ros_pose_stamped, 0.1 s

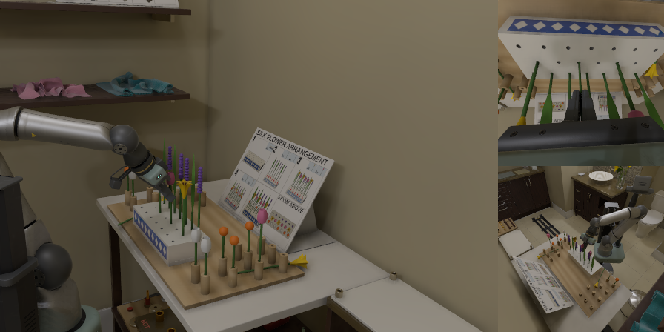R 275 -232 156, 47 -36 -81, 61 79 0, 3. Camera -920 -733 670, 93 21 -31, 24 -97 4
pose: {position: {x: 0.2752, y: -0.2321, z: 0.1560}, orientation: {x: 0.307, y: 0.900, z: -0.100, w: 0.294}}
gripper: {position: 0.0033}

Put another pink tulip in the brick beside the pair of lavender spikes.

pose: {position: {x: 0.2747, y: -0.2325, z: 0.1459}, orientation: {x: 0.307, y: 0.900, z: -0.101, w: 0.294}}
gripper: {position: 0.0003}
